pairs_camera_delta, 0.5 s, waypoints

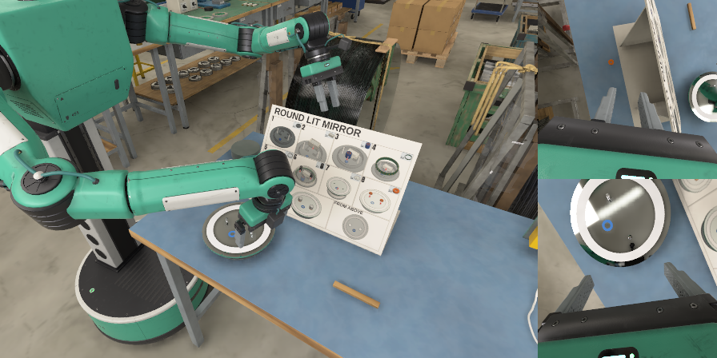R -20 120 753, -13 62 77, 78 -42 47, 110. L 173 -212 900, 29 91 29, -81 39 -44, 35. Base. Camera 686, -2 -77 -63

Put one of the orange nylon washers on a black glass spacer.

R: position x=+0 y=+0 z=+0 rotation rx=+0.1 ry=+0.0 rz=+0.0 | L: position x=+84 y=+102 z=+72 rotation rx=-12.4 ry=+6.6 rz=-5.9 | base forward=+0 left=+0 turn_left=+0.0
